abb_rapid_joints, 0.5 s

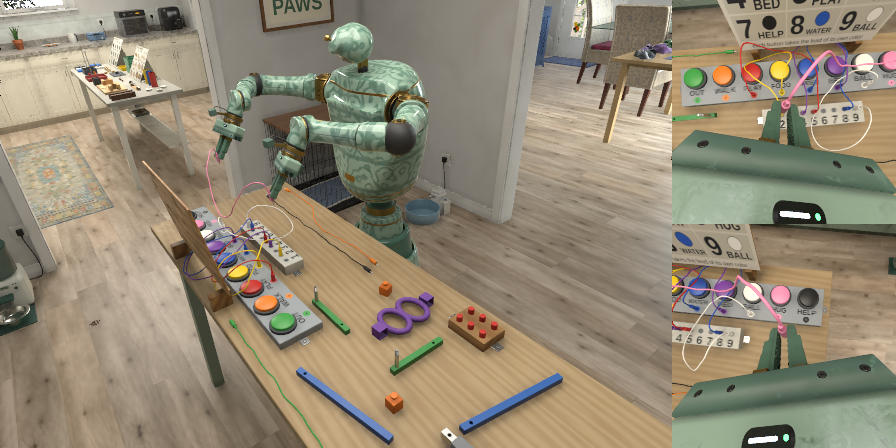R joints 102 54 -91 114 89 -84 69, 563 -231 257, 57 7 -82, 29 -95 12, 11. L joints 105 46 -95 114 89 -87 80, 560 178 254, 57 -6 -82, -27 -95 -12, 11. Torso joints 322. Base. Camera 1063 1287 836, -47 -73 -50, -82 57 -6
T_ROB_R: MoveAbsJ [102.2,54.5,-90.6,113.9,89.3,-84.3,69.3], vmax, fine, tool0;
T_ROB_R: g_MoveTo 10.6;
T_ROB_L: MoveAbsJ [105.3,45.8,-94.8,113.6,88.9,-86.8,79.9], vmax, fine, tool0;
T_ROB_L: g_MoveTo 10.6;
Set_torso [321.6];
Set_base [0.0,0.0,0.0];

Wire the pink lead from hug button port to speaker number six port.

T_ROB_R: MoveAbsJ [94.8,47.8,-86.8,94.8,76.9,-68.2,64.7], vmax, fine, tool0;
T_ROB_R: g_MoveTo 0.4;
T_ROB_L: MoveAbsJ [99.1,27.3,-93.3,90.2,74.3,-76.4,85.2], vmax, fine, tool0;
T_ROB_L: g_MoveTo 0.2;
Set_torso [322.5];
Set_base [0.0,-0.1,0.0];
